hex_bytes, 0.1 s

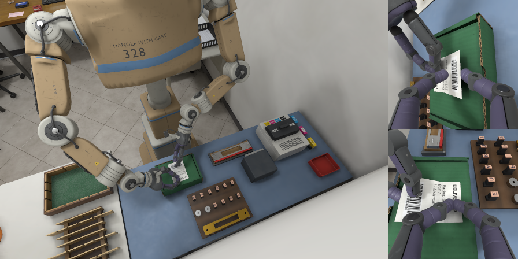R -76 856 271, 70 67 24, 32 0 -95, 0, tips 0 -5 145, 0 5 146. L -83 843 339, -26 67 -70, -28 64 71, 16, tips 0 18 146, 0 -15 147. Base. Camera 941, 0 85 52, 100 0 0

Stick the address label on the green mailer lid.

800800800800800800FFF8008008008008008007FE80D7FE7D08017E8DE7800800800800800800800800800
